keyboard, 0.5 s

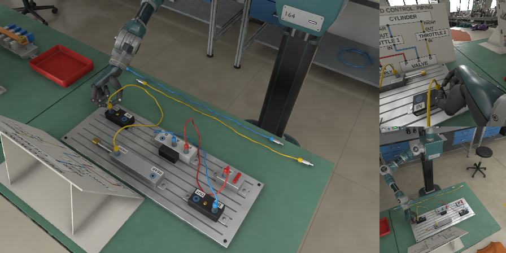R -241 729 716, 20 75 -63, -94 -5 -35, 6, tips 21 32 107, 18 59 108, 6 45 62, -11 43 56, -22 42 51. Base. Camera 782, 2 75 66, 100 -3 0

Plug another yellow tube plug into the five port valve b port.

> d2 r47 w50 i10 q4 j8 z8 thumb -3 -5 -1 index -1 7 1 middle 0 -1 11 ring 1 -2 6 little 1 -3 7
